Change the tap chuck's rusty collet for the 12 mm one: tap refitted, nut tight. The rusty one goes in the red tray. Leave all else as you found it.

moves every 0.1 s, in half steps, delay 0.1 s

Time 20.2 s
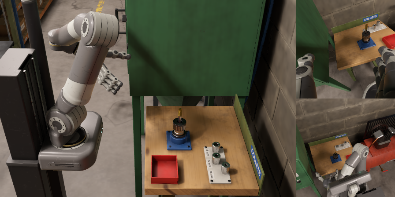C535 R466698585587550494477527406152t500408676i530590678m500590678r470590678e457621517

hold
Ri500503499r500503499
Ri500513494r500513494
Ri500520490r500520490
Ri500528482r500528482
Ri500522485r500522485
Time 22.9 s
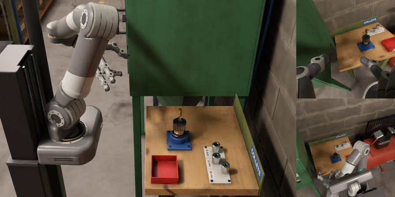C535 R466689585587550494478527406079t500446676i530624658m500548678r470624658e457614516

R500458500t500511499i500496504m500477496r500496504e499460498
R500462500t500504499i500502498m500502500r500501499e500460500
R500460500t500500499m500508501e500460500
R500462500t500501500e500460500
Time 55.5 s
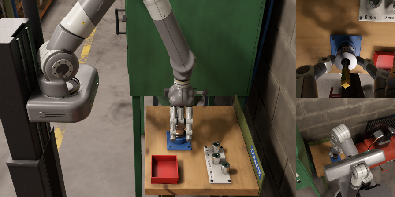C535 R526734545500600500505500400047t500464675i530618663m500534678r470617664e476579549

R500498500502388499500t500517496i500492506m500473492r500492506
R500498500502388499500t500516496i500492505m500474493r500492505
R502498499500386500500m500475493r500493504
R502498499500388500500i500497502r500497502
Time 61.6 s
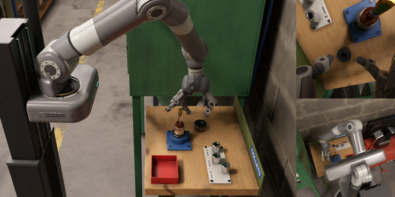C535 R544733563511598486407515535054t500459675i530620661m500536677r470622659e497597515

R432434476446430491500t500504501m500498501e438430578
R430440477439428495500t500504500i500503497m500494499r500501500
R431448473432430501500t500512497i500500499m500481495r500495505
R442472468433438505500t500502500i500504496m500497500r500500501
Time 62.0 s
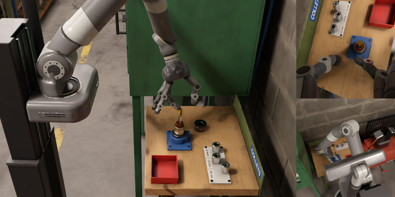C535 R530719557531586459406522473044t500464676i530620661m500531678r470625657e483581531

R459516463442452507500i500503497m500504501
R479546466456470507500i500507494r500502498
R496550478476486504500m500506501
R501538489i500504497r500502498e531534515
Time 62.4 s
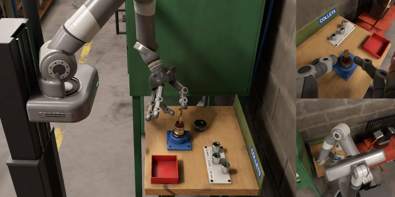C535 R523722549544569442420501441041t500466676i530620661m500531678r470623659e483584547

R500518494i500503497r500503497
hold
hold
hold
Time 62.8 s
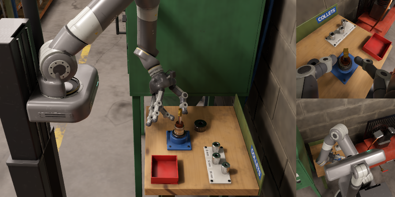C535 R523726548544568441420500440043t500466676i530624657m500532678r470622659e487588549

R503520495
R506538490t500504500m500496500r500502498
R508544490t500511500m500488500
R506538492t500505499i500498502m500492498r500502498
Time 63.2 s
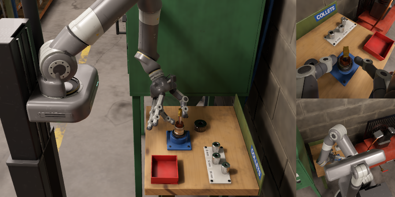C535 R524731547544568441420500440040t500467676i530625657m500531678r470622660e489592550

R502522493t500502500i500500501m500498500r500503497
R499506498500498500500t500502500m500501500
Rt500509498i500498502m500487497r500502498
Rt500518494i500495504m500474490r500498501
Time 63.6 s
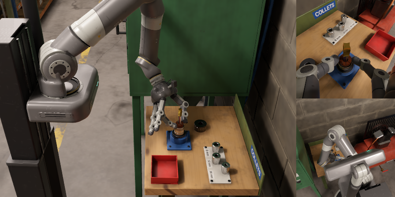C535 R524735546544568441420500440030t500472676i530624658m500526678r470621660e492596551

Rt500523491i500492507m500466485r500495504
Ri500491507r500493505
R500494500i500492506r500495504
R500472500i500492506r500497502
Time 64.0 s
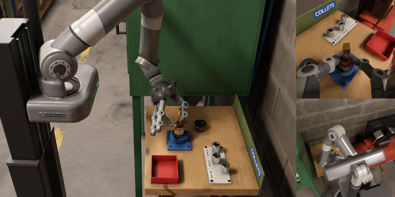C535 R524735546544568441420500440025t500474675i530616665m500522677r470611668e492596551

R500444500i500492505r500499500
R498420499i500492505e454436466
R496408491500502500500
R489422466500514500500i500494503r500503498
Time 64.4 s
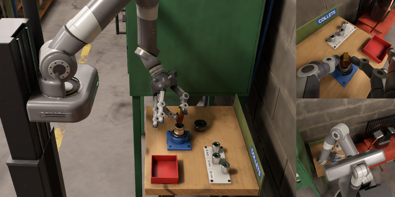C535 R524721546544568442420500440024t500474675i530606671m500522677r470604673e485587547

R481448441500524500500
R475486422500530500500i500495503
R473516412500534500500i500495502
R472530410498536501500
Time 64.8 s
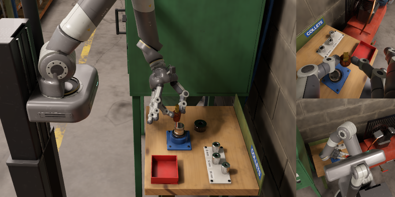C535 R519714532533568435410501456024t500474675i530601674m500522677r470604673e477577539

R473530412498536501500e532520465
R471530412500534500500i500497501
R473534412500534500500
R476546426500528500500
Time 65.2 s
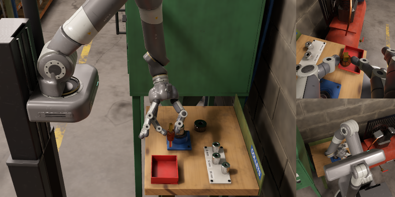C535 R513721512514568428402500481024t500474675i530596675m500522677r470604673e483581531

R483554444500522500500
R490550470500512500500
R495538489500504500500
R498520499
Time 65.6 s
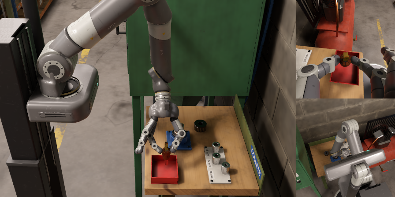C535 R510732501504568427400500495024t500474675i530595676m500522677r470604673e492589526

hold
hold
hold
R501516502
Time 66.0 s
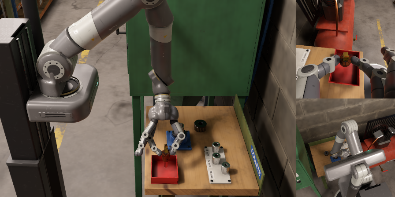C535 R509734501504568427400500495024t500474675i530595676m500522677r470604673e494592527

R501532502e524532498
R500538500
R500536500
R498534501
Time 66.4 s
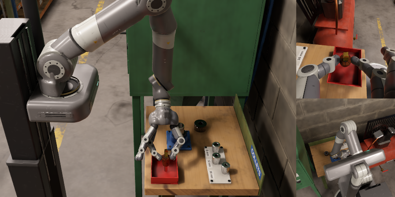C535 R509740501504568427400500495024t500474675i530595676m500522677r470604673e498597527

R500534500
R500532500
R500526500t500517494m500475490r500503498
R500514500t500506498m500491497r500501499
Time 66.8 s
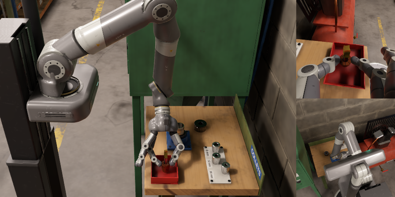C535 R509748501504568427400500495024t500474675i530595676m500522677r470604673e502604528

Rt500499500m500501500r500501500
Rt500498500m500502500
Rt500497500m500503500r500502499
Rt500496500m500503500
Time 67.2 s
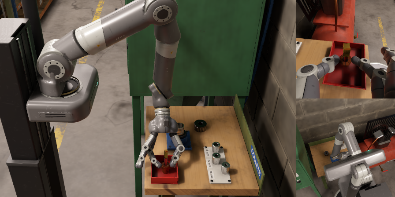C535 R509749501504568427400500495029t500472675i530595676m500525677r470603673e503606528

Rt500493500i500514493m500507500r500510493
R500500500i500520489r500514490
Ri500520488r500511492
R501496502i500516489m500502501r500510492
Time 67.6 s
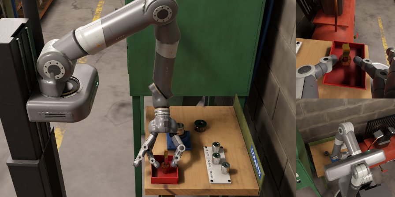C535 R509749501504568427400500495041t500467675i530609669m500531677r470614666e503606528

R502476514500498500500i500511491m500501501r500508493
R503452528t500499501i500508493r500508493
R518434539500494500500e465448509
R538428542498490501500i500505496e463448510
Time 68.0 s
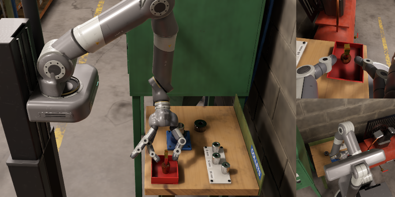C535 R510742506505568427400500493044t500465676i530620661m500532678r470623659e500601530

R561442538498484501500i500505496
R582462530498478501500
R595480523498474499500i500503497
R599492516498472499500
